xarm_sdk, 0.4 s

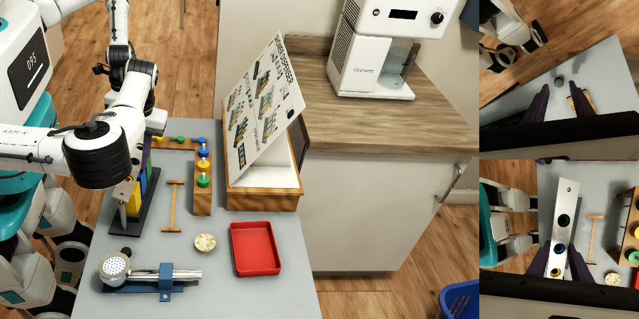R 340 -15 964, -13 4 -99, 98 -14 -13, 39. L 285 218 876, 0 0 -100, 37 93 0, 45. Base. Camera 481 -770 1638, 13 75 -65, 99 -8 10
right.set_servo_cartesian([339.9, -15.2, 964.1, -172.2, -1.0, 81.9])
right.set_gripper_position(258)
left.set_servo_cartesian([285.0, 217.7, 875.9, 179.9, -0.3, 158.0])
left.set_gripper_position(299)
base.move(0.0, 0.0, 0.0)

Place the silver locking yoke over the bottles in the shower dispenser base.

right.set_servo_cartesian([335.6, -15.4, 961.1, -173.0, -1.0, 82.0])
right.set_gripper_position(196)
left.set_servo_cartesian([284.9, 217.7, 876.0, 180.0, -0.3, 157.9])
base.move(-0.1, 0.0, 0.0)
